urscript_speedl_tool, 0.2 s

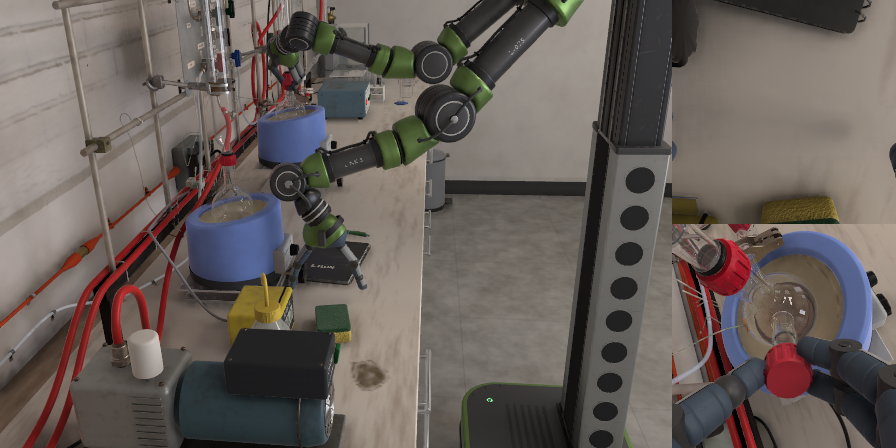R -151 339 1878, 0 79 61, 85 32 -42, 18, tips 0 -18 144, 12 16 146, -12 18 146. L -40 646 1234, 0 100 0, 99 0 -14, 126, tips 0 75 145, 12 -74 147, -12 -74 147. Camera 690, -1 38 92, 100 3 0

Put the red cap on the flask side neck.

speedl(in_tool([0.003, -0.005, 0.077, 0.01, 0.01, -0.44]), a=5) # right
rq_move(249) # right
set_thumb([0.000, 0.000, 0.000]) # right
set_index([0.000, 0.000, 0.000]) # right
set_middle([0.000, 0.000, 0.000]) # right
speedl(in_tool([0.000, 0.000, 0.000, 0.00, 0.00, 0.00]), a=5) # left
rq_move(0) # left
set_thumb([0.000, 0.000, 0.000]) # left
set_index([0.000, 0.000, 0.000]) # left
set_middle([0.000, 0.000, 0.000]) # left
